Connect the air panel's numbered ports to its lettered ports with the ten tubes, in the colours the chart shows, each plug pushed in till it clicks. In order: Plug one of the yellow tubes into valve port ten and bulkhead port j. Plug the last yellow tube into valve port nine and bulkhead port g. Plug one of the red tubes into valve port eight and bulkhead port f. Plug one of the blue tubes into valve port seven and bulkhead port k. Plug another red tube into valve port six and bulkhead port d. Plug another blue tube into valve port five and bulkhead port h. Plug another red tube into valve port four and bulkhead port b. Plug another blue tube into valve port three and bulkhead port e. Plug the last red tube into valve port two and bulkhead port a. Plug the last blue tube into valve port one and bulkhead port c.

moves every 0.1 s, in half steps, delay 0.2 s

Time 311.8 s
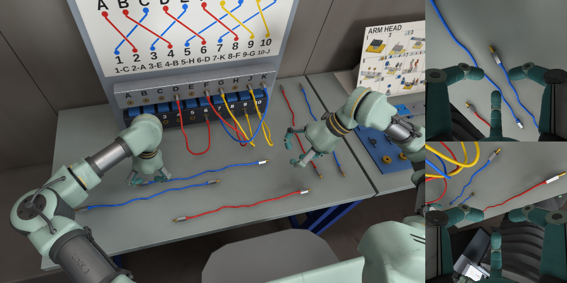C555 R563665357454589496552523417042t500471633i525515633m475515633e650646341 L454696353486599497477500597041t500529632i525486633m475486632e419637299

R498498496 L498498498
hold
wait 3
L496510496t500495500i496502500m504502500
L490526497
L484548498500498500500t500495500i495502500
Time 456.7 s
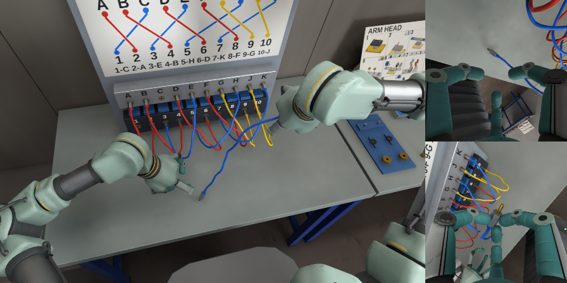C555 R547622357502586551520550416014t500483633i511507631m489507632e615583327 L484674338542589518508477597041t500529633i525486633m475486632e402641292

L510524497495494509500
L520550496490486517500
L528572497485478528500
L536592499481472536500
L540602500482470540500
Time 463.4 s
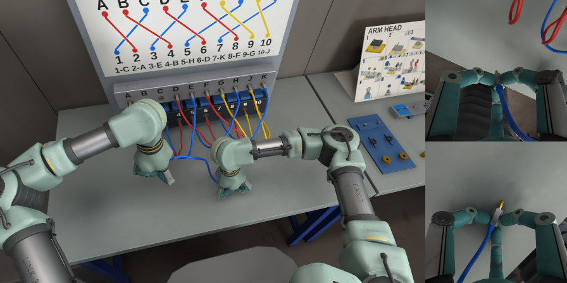C555 R523708351513599504524500403018t500480632i513509632m487508631e585641349 L469667340500600500528500596009t500515631i510497631m488495631e411618301

R528450503499494510500t500495500m493504501 L498482496
R536426501498486520500i503502501m496502501 L495472494
R544402500496476539500 L493460495
R548388495495466555500 L491454495
R548382493498460564500 L491458495
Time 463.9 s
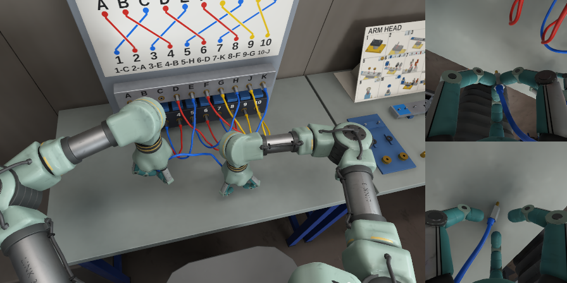C555 R527701351508600503527501404041t500471633i525514632m476514632e593637348 L468665340500600500528500596009t500515631i510496631m488495631e411616300

R541388492500460566500 L494466497
R531408493503466556500
R522434496502476542500 L498490498
R510462497502486524500
hold
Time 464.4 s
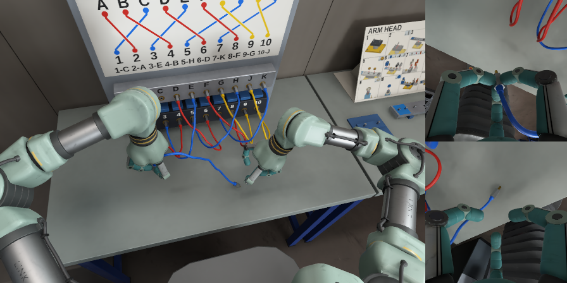C555 R535677350464593498549517414042t500471633i525515633m475514633e623638336 L467657339500600500528500596009t500515631i510496630m488495631e410610298

hold
hold
R500498496
hold
Lt500491494i493506494m508508493
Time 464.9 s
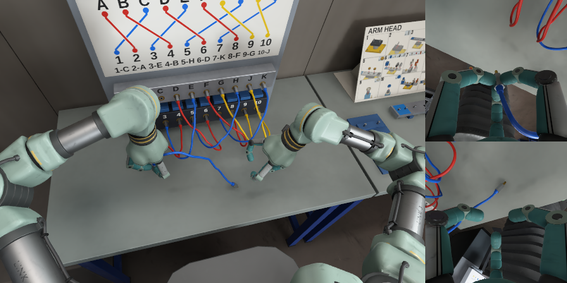C555 R536673350454589497552523418042t500471633i525515633m475514633e628639333 L466657339500600500528500596009t500515631i510496630m488495631e410610299

hold
R498498496
hold
hold
hold
R496512498501502494500
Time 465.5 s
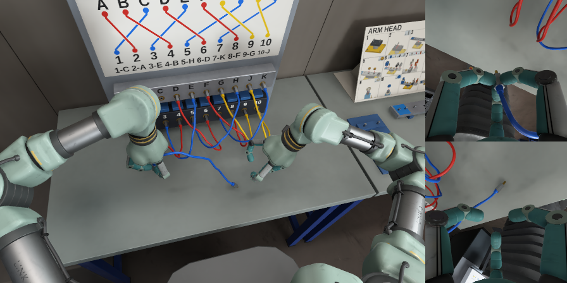C555 R536673350454589497552523417042t500471633i525515633m475514633e628640333 L466657339500600500528500596009t500515631i510496630m488495631e410610299

R492530499504504484500
R484558498511506471500
R478578500516508460500
R472596501520510452500
R470602501521510450500 Li494506495m508509493
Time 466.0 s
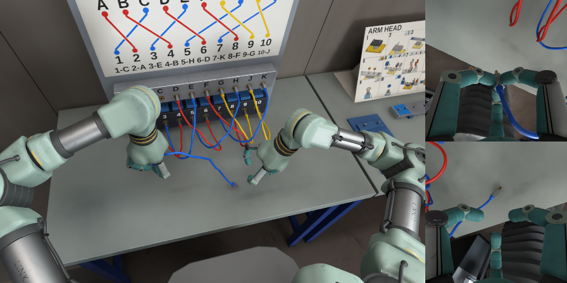C555 R535680350465594501552520417042t500471633i525515633m475514633e624640335 L467657339500600500528500596009t500515631i510496630m488495631e410610299

R466594501520510456500e388526543
R464578501517506466500e397530532
R462556502510504481500e420530520
R464540499505502489500e441520514
R470524499e461516508
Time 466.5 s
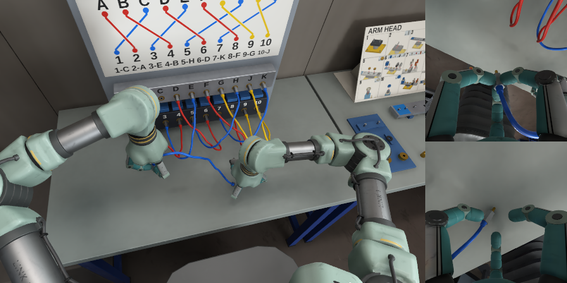C555 R528702352498599516552515416042t500471633i525515633m475514633e599645345 L466657339500600500528500596009t500515631i510497631m488496631e410610299

R478514500
R488506499
hold
hold
hold
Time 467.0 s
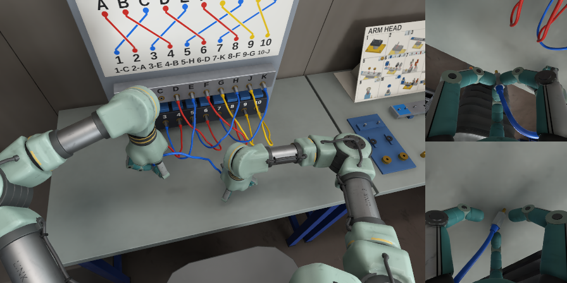C555 R523706352500599517552514416042t500471633i525515633m475514633e594646347 L466657339500600500528500596009t500515631i510497631m488496631e410610298

hold
hold
R502496500
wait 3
Rt500506500i496497500m504498500
Rt500514500i490494500m511494500
Ri489494500
Rt500510500i489494500m511494500
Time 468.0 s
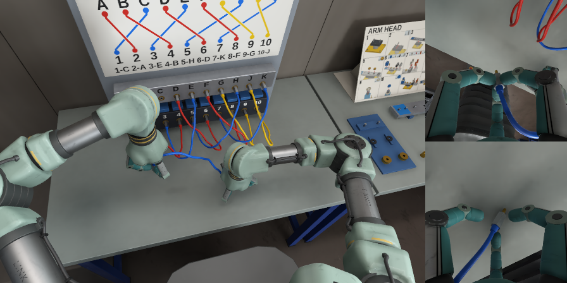C555 R523706352500599517552514416038t500473633i524514633m476514633e594646347 L466657339500600500528500596009t500515631i510497631m488496631e410610299

Rt500508500m505497500
Ri495497500m505497500 Lt500490493i495506495
Rt500498498i496497497m504498497
Rt500503494i489493491m511493491
R500496498t500508491i483490485m517490485
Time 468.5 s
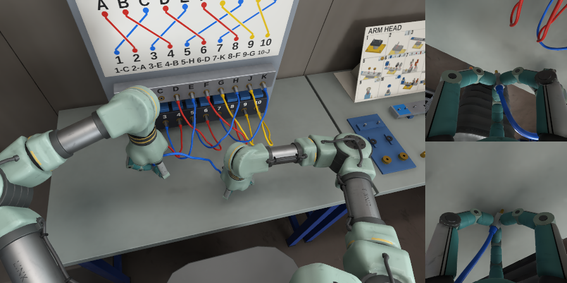C555 R523706352500599517552514416014t500487634i513508634m487508634e594646347 L466657339500600500528500596009t500515631i510497631m488496631e410610299

R500488498t500507495i489494492m511494492
R500476498 L500498498
R496460498502498500500 L496500498504498500500
R490444501504496502500i490494492m510494493 L488504501510494499500
R474428502510492503500 L474516504520486500500
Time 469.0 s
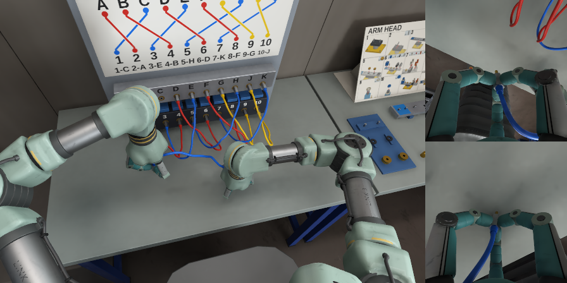C555 R523704352500599517552514416010t500486631i510506631m489506631e593644347 L466657339500600500528500596009t500515631i510497631m488496631e410610298

R459418508518488504500 L459528510530480503500
R437410512529480505500 L441542516541472504500
R421406516535476507500 L430550521551468505500
R411402517539472506500e429458509 L424554523557466505500
R409402517541472506500 L424556523559468504500
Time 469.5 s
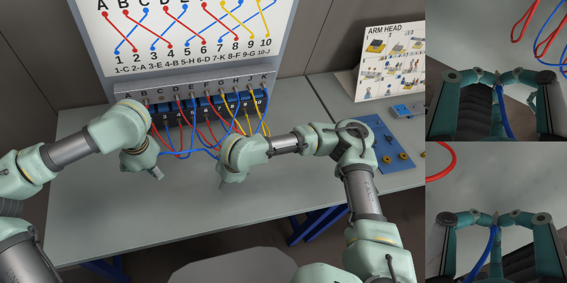C555 R515687354495596529559526424009t500486631i510506631m489506631e585631349 L458663343497598520515481597009t500515631i510497631m488496631e401619291

R409402519543472504500 L424556523559470504500i495505496
R409404519544474502500 L424558525559474504500
R413406518542476502500 L428556525559480504500t500489493i493506495m510509491
R417410518542478500500 L432552525557484505500t500488492i491507493m512510489
R423416517540480500500e439486492 L438546526555490503500t500487490i489508491m514511487
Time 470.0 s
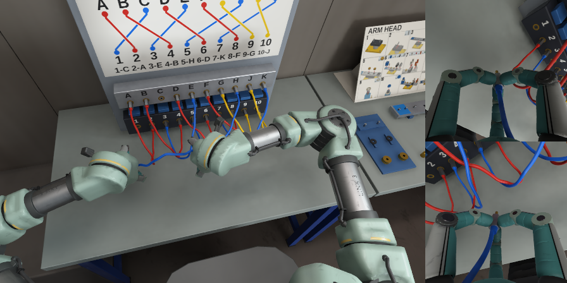C555 R494666360483582555571549449009t500486631i510506631m489506631e569621349 L440676349485580558495441581009t500515631i510497631m488496631e390640276

R427420519540480498500 L443542532553492503500
R432428527538482498500 L452538541552498501500
R437432536540482498500t500507496i490493491m510493493 L461534550552500501500t500488491
R447444551540484498500t500509494i488491489m512492491 L472530561554504499500
R454454565540484496500t500510493i486491487m514491489 L481526572554508497500
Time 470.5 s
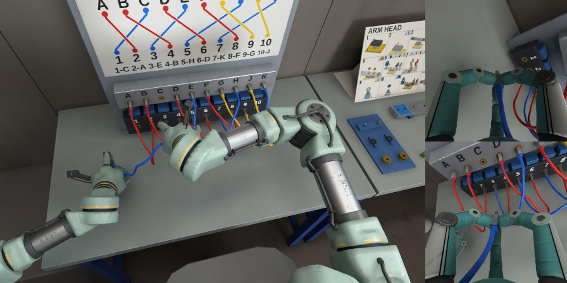C555 R476648365474563574578559477009t500486631i510506631m489506631e556618347 L426686357479551583491414551009t500514631i510497631m488496631e387656260

R467470579542486496500t500511493i485490487 L494524579552510495500
R478486588542486496500 L506520582548512495500
R488514584540490498500m514490489 L527518576540510494500
R495538571538492502500 L545514570530508495500
R499566548535494505500 L566508560
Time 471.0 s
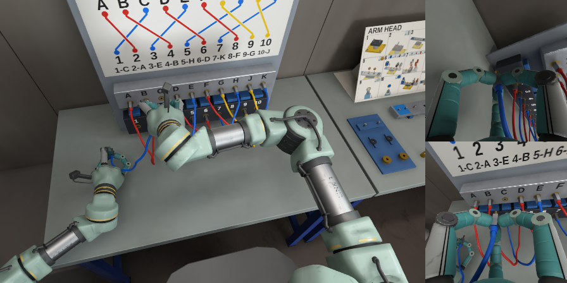C555 R467640380468541585581559502009t500486631i510505631m489505631e554623347 L423691372484520597490402519009t500514631i510497631m488496631e391667260

R501582534531496507500 L573504551508502499500t500489492i491506493m512509489
R500584522527498505500t500510493i487490487 L572500541t500492494i495505496m508508492
R498576520525500506500t500507495i491493491m509493493 L560500534
R498558516520500504500t500506496i492493492m508494494 L541498526
R497542514515500505500 L526496520
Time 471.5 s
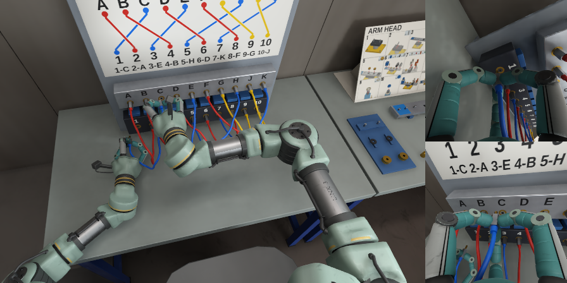C555 R465653392464518591579558520009t500486631i510505632m489505631e557637348 L436694386489507599488401506009t500515631i511497631m488496631e403678270

R499524512508500503500 L513496513t500491496i487504492m514505492
R501514508506500503500 L509496507
hold
hold
hold
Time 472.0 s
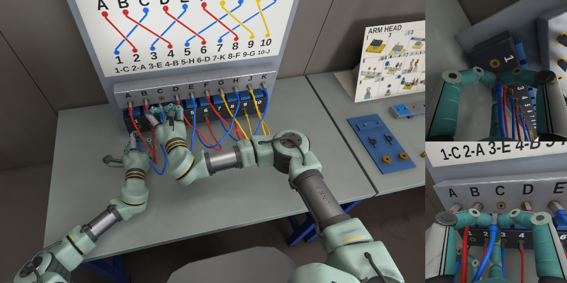C555 R464662396463507593577558526009t500485631i510505631m489505631e555645346 L441694390488507599488401506009t500514631i510497631m488495632e407680276

hold
Li488505492m512506492
Lt500493496i489505492
R504496500m508493494
Li489504493m512506493
hold
Lm511506493
hold
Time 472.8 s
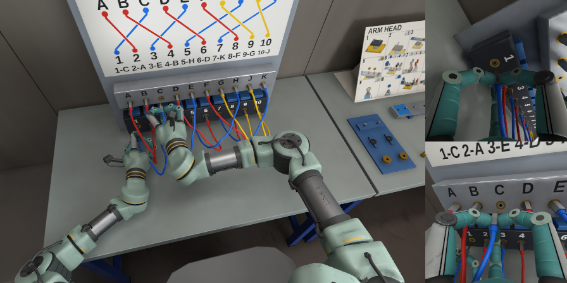C555 R464663396463506593577558527009t500485631i510504631m489504631e555645346 L441694391489507599488401506009t500514631i510496632m488494632e407680276

hold
R503498508502506500500 L499498508500494502500t500494497i490504494m511505493
R502498518504512500500 L496500518500488502500
R500500526504516500500 L495500527498486502500
R501500528504514502500 L495500527498488502500
R500498526 L496498522
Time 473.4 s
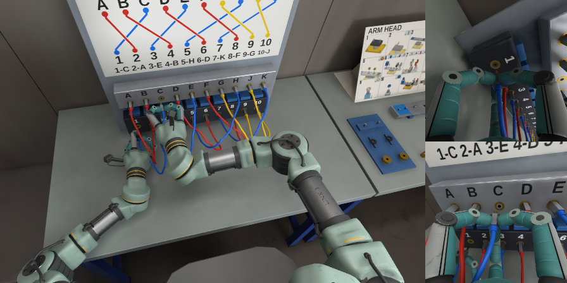C555 R465663398467505594578558524009t500485631i510504631m489504631e552646345 L441694393484507599489401505009t500514632i510496632m488494633e410681278

R498496520 L498500518
R498496518502502500500 L500498516i491504494m510505494
R498496518 L498498516
R498498520t500508495m509492493 L498500520500498500500i490504493m511505493
R498498524t500510494i490492491m511491491 L496500524t500493496i489505493m512506492
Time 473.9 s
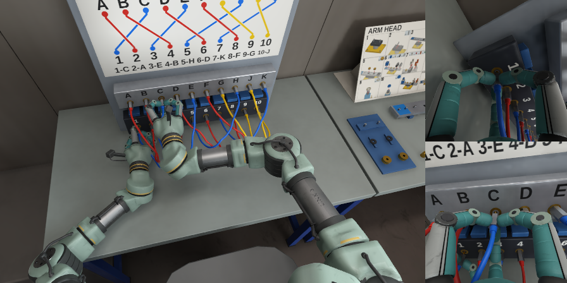C555 R464663403472504596579558521009t500485631i510504631m489504631e550646345 L439695397481507598490401505009t500514632i510496632m488494633e412681281

R498498522t500511493i488491489m513490489 L496500524t500492495i488505491m513507491
R498498524t500512492i487491488m514490488 L496498524t500491495i487506491m514507491
Lm514508491
R498498520i487491489 L498498516t500491494i486507490m514508490
hold
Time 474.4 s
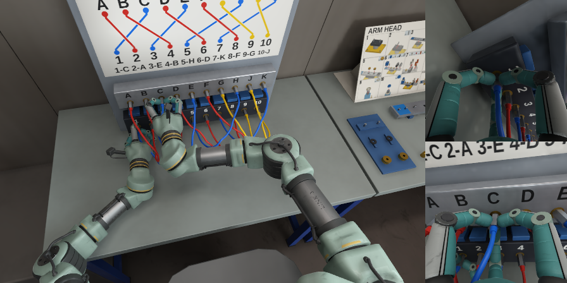C555 R463663406472503596579558521009t500485630i510504630m489504631e548645344 L439695400480507598490401505009t500513632i510496632m489494632e415681284

Rt500511493i484492488m517492487
Lt500490494m515508490
L499498514
R498498520 L496498522
R497498526 L495498529
R497498528 L495498531i485507489m515509489
Li484508489
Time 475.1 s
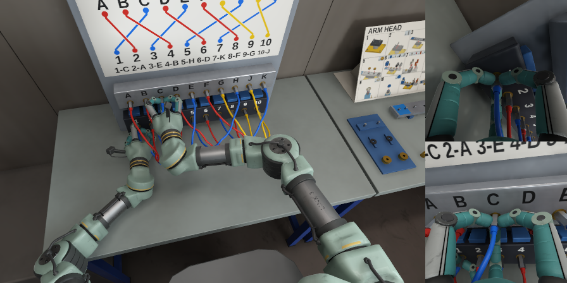C555 R463663406472504596579557521010t500486630i510505630m489505631e548645344 L438695401480507598490401505009t500513631i510495632m489494632e415681284

Lm515509489
Lt500489494m516509489
Li484509488
R498500522
R499498514
R501498506
R502496496
R503496490
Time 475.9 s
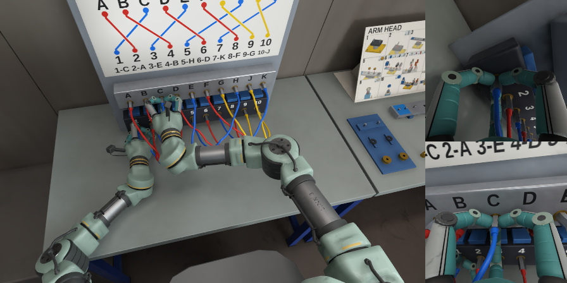C555 R463663407472503596579557521010t500486629i511506630m489505631e547645344 L438695402480507598490401505009t500513631i510495631m489494631e415680285

R503496490
Lt500488493i483509487m517510487
R501496492
Li482510487
Rt500509493i485492486m516492486
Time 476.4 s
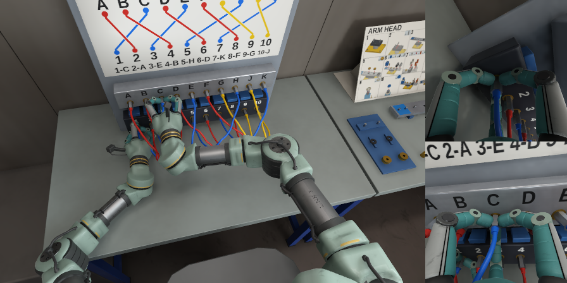C555 R463663406473504596579557520009t500486630i510505632m489506632e548646344 L438695402480507598490401505009t500514631i510495631m489494631e415680285

Rt500508494i486492487m515492487 L497498514
R500496496 L500498502
R500496500 L501498492
R500496500 L501496490
hold
Lt500491494i487506490m513507491
Rt500509494i485492487m516491487 Lt500491495i488506491m512506492
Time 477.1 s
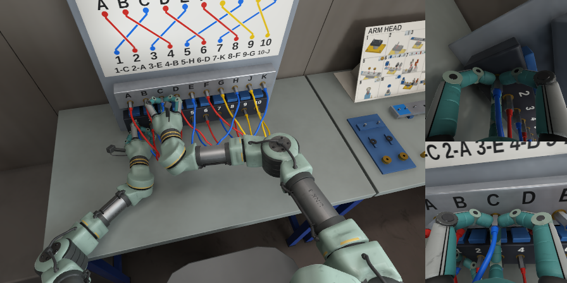C555 R463663406472504596579558521009t500486630i510505631m489505631e548646344 L438695402480507598490401505008t500514632i510496633m489494632e414680284

Lt500491494i487506490m512507491
Rt500507495i488493490m512493490 Lt500493496i490505493m510505493
Rt500502498i495498497m505497497 Lt500498499i496502498m504502498
Rt500499500i501500500m499500500 L502498496t500501500i501500500m499500500
Rt500498500i502501500m498501500 Lt500502500i502499500m499499500
Rt500497500i503502500m497502500 L502496496500500500500t500504499i503498499m498499499
Rt500495501i504502500m497502500 L502496498t500504499i504498499m497498499
Rt500487503i513508501m488508500 L502496498t500512501i512493500m489493499
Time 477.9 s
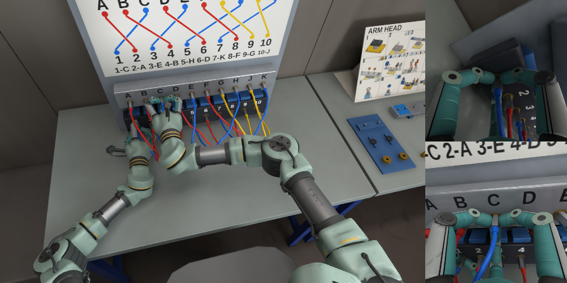C555 R463663406472504596579558521013t500485630i512506631m487507632e548645344 L438695401480507598490401505012t500516633i511495633m487493634e414680284

R504498500500500500500t500489502 Lt500511500i513492500m486491498
Lt500509500m490494500
Rt500497500 Lt500504500m496497500
Rm498501501 Lt500501500
hold
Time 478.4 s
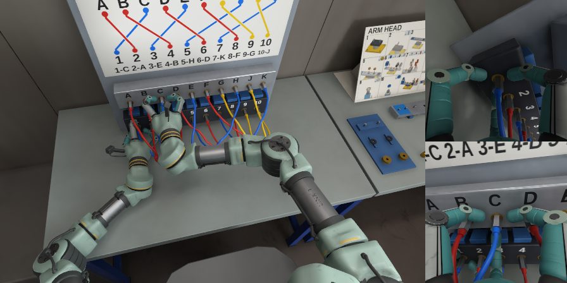C555 R463663406472504596579558521039t500472632i524514632m477514632e548645344 L438695401480507598490401505039t500528632i523487633m475486632e414680284

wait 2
R503496494 L503496494
R508494483 L504496478
R517490468 L504496457
R529478447 L493496428e464502455
R544462432498500500500 L481494407498500500500
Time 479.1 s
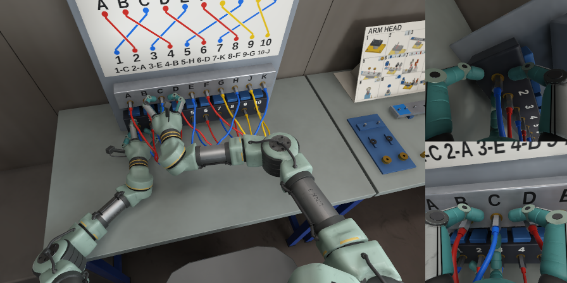C555 R463662406472504596579557521042t500471633i525514632m475515633e549645345 L438695400480507598490401505042t500529632i525486633m475485632e414681283

R559438420492500499500e556490515 L463486387490500499500
R570418417484500498500 L452476378482500496500
R574402413473500495500 L446460373469500493500
R574398411467500491500 L450452372461500490500
R566406415463500489500 L458450379457500490500
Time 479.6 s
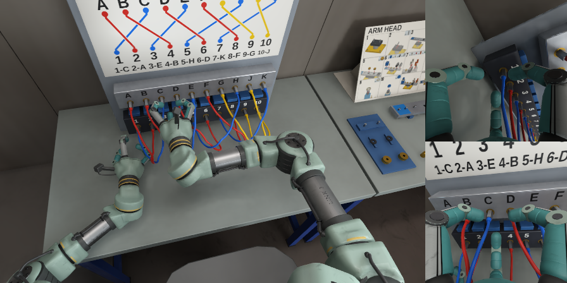C555 R473654392472509595579558518042t500471633i525515632m475515633e559645347 L433694380480512597488401510042t500529632i525486633m475485632e401678268

R559420422463500489500e498466504 L467454391457500490500
R553436427465500491500e503424506 L472460400459500492500
R551444427467500491500 L477464406461500492500
R555450426467502491500e542328500 L479466408461500492500
R561458424465502491500e555314485 L481468407459500492500
